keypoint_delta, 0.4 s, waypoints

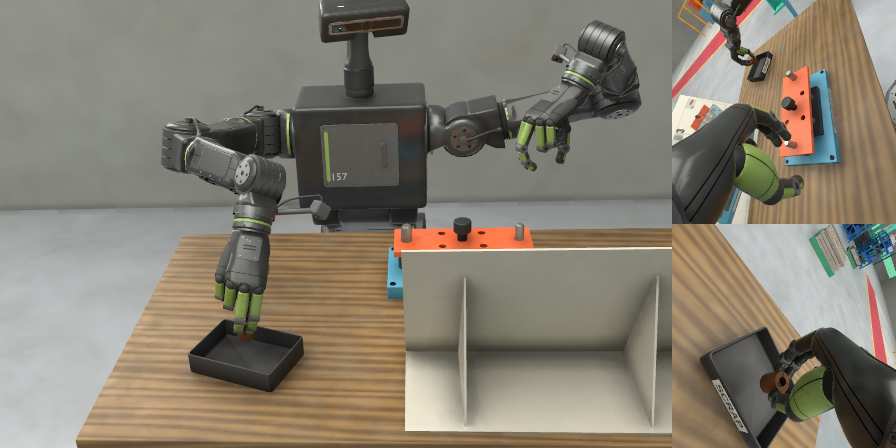R -180 704 1103, -24 97 1, 0 1 -100, 20, tips 15 28 124, 24 64 125, 6 63 125, -10 43 56, -22 42 51. L 343 583 1397, 3 99 -12, 94 1 34, 46, tips 15 -16 124, 23 -77 125, 6 -77 125, -10 -40 66, -21 -39 60. Base. Camera 780, -3 44 90, 100 6 0

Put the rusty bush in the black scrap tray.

R499537500499501485499501515t500517495i499492498m500492497r500499500l500500500 L500500500496500498504500501t500501500m500500500r500500500l500500500 B500500500
